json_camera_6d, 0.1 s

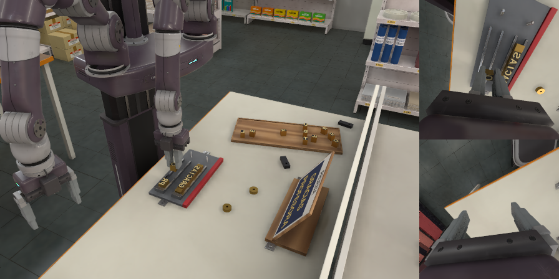R -353 159 798, 2 82 57, 69 -43 59, 94. L -110 73 1099, 2 82 58, 93 19 -30, 19. Base. Camera 751, -2 -82 -57
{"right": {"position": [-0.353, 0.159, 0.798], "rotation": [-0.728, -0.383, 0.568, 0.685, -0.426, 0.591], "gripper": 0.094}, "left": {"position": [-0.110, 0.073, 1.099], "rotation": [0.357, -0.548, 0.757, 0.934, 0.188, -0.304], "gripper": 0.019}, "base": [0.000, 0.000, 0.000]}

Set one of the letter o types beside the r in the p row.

{"right": {"position": [-0.352, 0.159, 0.798], "rotation": [-0.728, -0.384, 0.568, 0.685, -0.427, 0.590], "gripper": 0.094}, "left": {"position": [-0.123, 0.086, 1.092], "rotation": [0.455, -0.518, 0.724, 0.890, 0.246, -0.384], "gripper": 0.000}, "base": [0.000, 0.000, 0.000]}
